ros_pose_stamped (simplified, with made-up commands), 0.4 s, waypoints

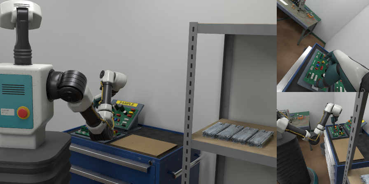R 527 -196 142, 3 2 -100, 52 86 3, 54, tips 15 -1 125, 15 94 126, 6 43 74, -10 40 66, -22 39 60. Base. Camera -1264 -537 590, 98 8 -18, 8 -100 3
pose: {position: {x: 0.5265, y: -0.1957, z: 0.1425}, orientation: {x: 0.268, y: 0.963, z: 0.014, w: 0.014}}
gripper: {position: 0.0545}
thumb: {thumb_x: 0.0147, thumb_y: -0.0006, thumb_z: 0.1246}
index: {index_x: 0.0148, index_y: 0.0944, index_z: 0.1256}
middle: {middle_x: 0.0065, middle_y: 0.0434, middle_z: 0.0740}
ring: {ring_x: -0.0100, ring_y: 0.0400, ring_z: 0.0658}
little: {little_x: -0.0215, little_y: 0.0394, little_z: 0.0596}
base: {forward: 0.0000, left: 0.0000, turn_left: 0.000}

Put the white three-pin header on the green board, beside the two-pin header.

pose: {position: {x: 0.4803, y: -0.2706, z: 0.1382}, orientation: {x: 0.268, y: 0.963, z: 0.015, w: 0.010}}
gripper: {position: 0.0539}
thumb: {thumb_x: 0.0148, thumb_y: -0.0005, thumb_z: 0.1247}
index: {index_x: 0.0146, index_y: 0.0944, index_z: 0.1254}
middle: {middle_x: 0.0064, middle_y: 0.0433, middle_z: 0.0740}
ring: {ring_x: -0.0101, ring_y: 0.0405, ring_z: 0.0653}
little: {little_x: -0.0214, little_y: 0.0395, little_z: 0.0596}
base: {forward: 0.0000, left: 0.0002, turn_left: 0.000}
